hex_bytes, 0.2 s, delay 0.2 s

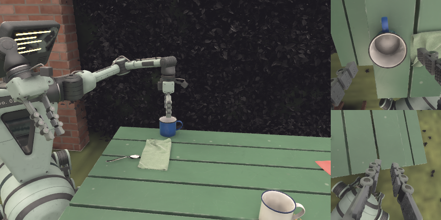R -309 299 604, 45 86 -23, -45 0 -90, 22. L 14 440 1097, 0 100 0, 6 0 -100, 116. Camera 553, 0 36 93, 100 -1 0

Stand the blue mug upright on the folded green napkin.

800800800800800800CF4803803920800800800002
